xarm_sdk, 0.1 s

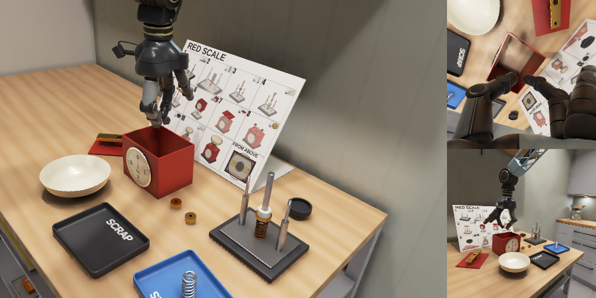R 753 -177 165, 5 -1 -100, 100 8 5, 10, tips 0 -20 174, 30 118 163, 0 13 175, -30 117 163. Camera 72 -541 514, 84 25 -49, 34 -94 9
arm.set_servo_cartesian([753.0, -176.7, 165.1, 177.4, 0.8, 94.6])
arm.set_gripper_position(56)
arm.move_thumb(0.0, -20.1, 173.9)
arm.move_index(30.3, 118.1, 162.7)
arm.move_middle(0.0, 13.2, 174.8)
arm.move_ring(-30.3, 117.4, 163.3)

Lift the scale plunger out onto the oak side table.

arm.set_servo_cartesian([730.6, -226.7, 172.9, 177.4, 0.8, 89.6])
arm.set_gripper_position(134)
arm.move_thumb(0.0, -25.2, 176.0)
arm.move_index(30.3, 125.8, 155.6)
arm.move_middle(0.0, 22.8, 177.9)
arm.move_ring(-30.3, 123.9, 157.3)
